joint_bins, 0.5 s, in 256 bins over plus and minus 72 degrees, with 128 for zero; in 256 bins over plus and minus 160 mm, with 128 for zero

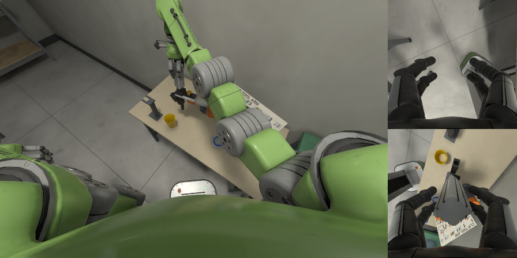R joints -21 69 21 17 51 -136 84, 670 28 1192, 1 0 -100, 98 -20 1, 59, tips 19 -37 147, 18 38 147, -18 38 147, -18 -38 147. L joints 66 -1 85 34 106 164 156, 267 616 1119, 0 0 -100, 44 -90 0, 65, tips 18 40 146, 18 -40 146, -18 -40 146, -18 40 146. Torso joints 823. Base. Camera 97 -2 1649, 45 -4 -89, -9 -100 0

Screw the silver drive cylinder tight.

128 128 119 143 136 117 38 120 128 128 128 128 128 128 128 128 128 128 128 128 128 128 128 128 128 128 128 132 128 128 128 128 128 128 128 128 128 128 128 128 128 128 128 128
